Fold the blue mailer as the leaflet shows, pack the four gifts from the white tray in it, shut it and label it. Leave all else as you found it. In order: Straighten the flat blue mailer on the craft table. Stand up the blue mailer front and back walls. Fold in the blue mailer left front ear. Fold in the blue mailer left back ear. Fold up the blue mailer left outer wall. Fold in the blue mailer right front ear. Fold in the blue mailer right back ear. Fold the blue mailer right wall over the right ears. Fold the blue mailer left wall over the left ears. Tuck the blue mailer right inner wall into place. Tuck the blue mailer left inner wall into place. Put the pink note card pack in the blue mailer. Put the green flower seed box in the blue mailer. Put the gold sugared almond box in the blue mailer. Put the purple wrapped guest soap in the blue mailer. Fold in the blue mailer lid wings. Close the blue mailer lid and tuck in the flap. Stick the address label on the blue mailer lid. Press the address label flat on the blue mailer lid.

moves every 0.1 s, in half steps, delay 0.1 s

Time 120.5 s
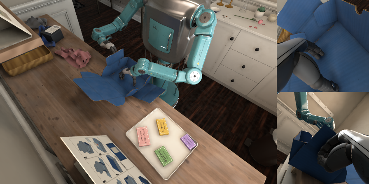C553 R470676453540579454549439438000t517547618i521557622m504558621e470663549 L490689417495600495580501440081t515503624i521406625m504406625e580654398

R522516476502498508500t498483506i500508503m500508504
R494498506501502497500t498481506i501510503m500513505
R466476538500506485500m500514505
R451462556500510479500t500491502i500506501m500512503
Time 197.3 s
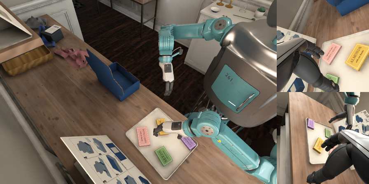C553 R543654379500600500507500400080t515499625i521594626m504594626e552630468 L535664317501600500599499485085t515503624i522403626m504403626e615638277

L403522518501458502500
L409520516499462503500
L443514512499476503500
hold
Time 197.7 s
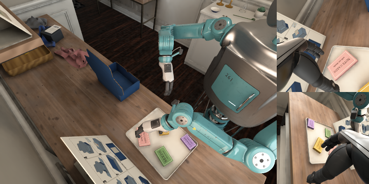C553 R542654379500600500507500400080t515499625i521594626m504594626e552630468 L516669320501600500599499513087t515504624i522402626m504401626e603635292

hold
hold
R500500500
hold
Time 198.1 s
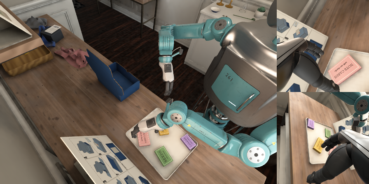C553 R542654379500600500507500400080t515499625i521594626m504594626e552630468 L515669320500600500599500514087t515504624i522402626m504401626e603635292

L499506503t500498500i500502500m500502500
L496536514i499501500m500501500
L495566525t500490501i499505501m500503500
L498568520500498500500t500499500i499500500m500500499
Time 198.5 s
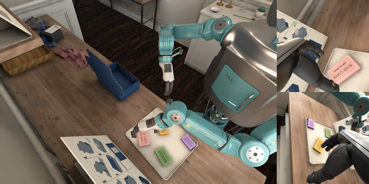C553 R543654379500600500507500400080t515499625i521594626m504594626e552630468 L514674322500600500599500514084t515502625i521404626m504403626e603638295

L501550508t500493501i500505501m500503500
L500534500500500500500t500503499i500498499m500502500
L500522500t500498500i500499500
L500516500t500492500i500504500m500504500
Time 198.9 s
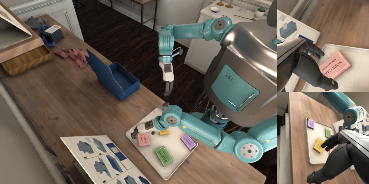C553 R543654379500600500507500400080t515499625i521594626m504594626e552630468 L514684324500600500599500515077t515498625i521406626m504405625e604641297

L500516500t500501500i500499500m500501500
L500516500t500505499i500499499m500499500
L500514500
L500510500
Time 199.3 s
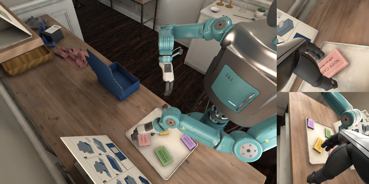C553 R543654379500600500507500400080t515499625i521594626m504594626e552630468 L514687324500600500599500515078t515499625i521406626m504406625e605642297

hold
hold
Lt500496500i500503500m500503500
Lt500493500i500506500m500505500
hold
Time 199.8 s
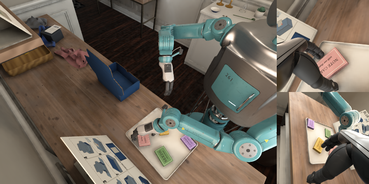C553 R543654379500600500507500400080t515499625i521594626m504594626e552630468 L514688324500600500599500515075t515498624i521408625m504408625e605642298

Lt500494500i500506500m500505500
Lt500494500i500506500m500505500
Lt500494500i500506500m500505500
Lt500495500i500505500m500505500
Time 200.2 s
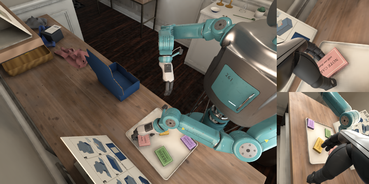C553 R543654379500600500507500400080t515499625i521594626m504594626e552630468 L514688324500600500599500515061t515490624i521415625m504413625e605642297

Lt500495500i501505500m500505500
Lt500496500i501505500m500505500
Lt500501500i501500500m500505500
Li500499500m500505500
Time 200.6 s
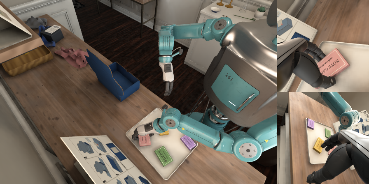C553 R543654379500600500507500400080t515499625i521594626m504594626e552630468 L514688324500600500599500515055t515489624i522418625m504418625e605642297

Lt501492500i499505500m500501500
Lt501481498i499511499m500503499
Lt502475496i499515498m500505499
Lt501477496m500507499
Lt501477496i500516498m500508499
L500492500
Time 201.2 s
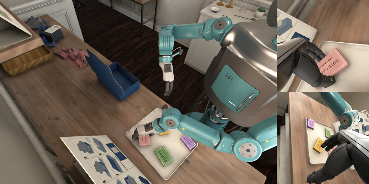C553 R543654379500600500507500400080t515499625i521594626m504594626e552630468 L514688324500600500599500515052t515486624i521419625m504418625e605642297

L500478500e495488491
L498450501e491478486
L498420501e487468485
R498504482500508500500 L513412494500504500500
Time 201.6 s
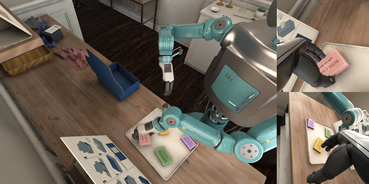C553 R543654379500600500507500400080t515499625i521594626m504594626e552630468 L514681324500600500599500515052t515487624i522419625m504419625e603639295

R496512447500522500500 L538430480500512500500
R495516418500534500500i500501500m500501500 L562454465500518500500
R494516408500538500500 L580472456500524500500
R492516410500538500500 L590480453499528498500
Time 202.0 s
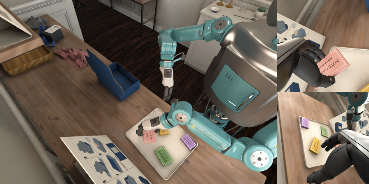C553 R541657367500600500489501401081t515499625i521594626m504594626e548635455 L523667319499600500600501506052t515487624i522420625m504419625e611638283

R492518410499538503500 L594486451501528497500
R492518410499540503500t500499500i500501500m500501500 L593486449501528497500
R494518409498540501500 L593484449499528498500e584490427
R494518409500538500500 L594484451499528498500
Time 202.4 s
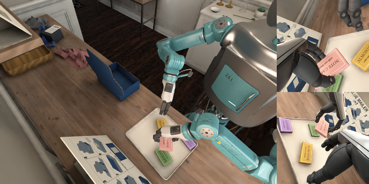C553 R540660348500600500462500407082t515498625i521595626m504595626e546640435 L542664309499600500599500485052t515487624i522420625m504419625e627639267

R492518410501538502500 L594484451501528497500
R492516410501538502500m500501500 L596486451501530497500
R492518410499540503500 L593484449502530499500
R492518410499540503500t500499500i500501500 L593484449502528499500
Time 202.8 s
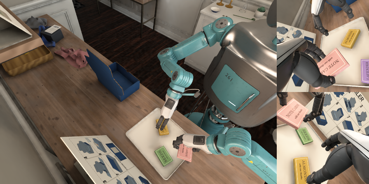C553 R538664329501600501438501421083t515498625i521596626m504596626e549642414 L562661299500600499594500465052t515487624i522420625m504419625e647634256

R492518410498538501500 L594484451501528497500
R492518410500538500500e532478402 L594484451499528498500
R494518409501538502500e526456404 L593484449500528500500
R497514430499530503500e519454427 L593484449502528499500
